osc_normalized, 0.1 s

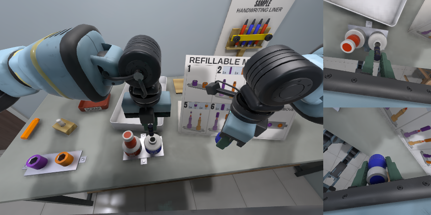R 368 -185 930, 1 -1 -100, 80 -60 1, 39. L 415 26 930, 0 0 -100, 0 -100 0, 15. Base. Camera 212 -2 1245, 66 -2 -75, -3 -100 0

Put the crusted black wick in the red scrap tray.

[0.000, 0.000, 0.000, 0.000, 0.000, 0.000, 0.46, 0.057, 0.073, 0.072, 0.011, -0.005, 0.014, 0.82, 0.000, 0.000, 0.000]
